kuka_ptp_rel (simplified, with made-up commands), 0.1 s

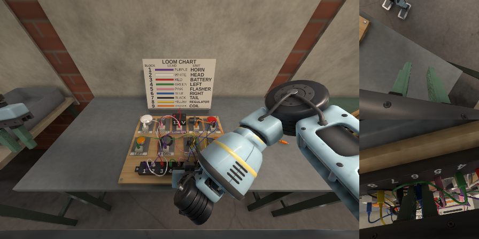R joints 118 5 -126 129 36 -92 137, 397 -33 64, 71 0 -70, 0 100 0, 11. L joints 138 79 -106 100 107 -109 41, 384 473 233, -27 -9 -96, -30 95 -1, 28. Torso joints 430. Base. Head 0 45. Camera 181 0 544, 71 0 -70, 0 -100 0

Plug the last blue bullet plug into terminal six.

R: PTP_REL {A1 0.19, A2 -0.02, A3 0.06, A4 0.17, A5 0.16, A6 -0.04, A7 0.08}
R: GRIP(0.0)
L: PTP_REL {A1 0.04, A2 0.08, A3 0.02, A4 0.11, A5 0.00, A6 -0.03, A7 0.04}
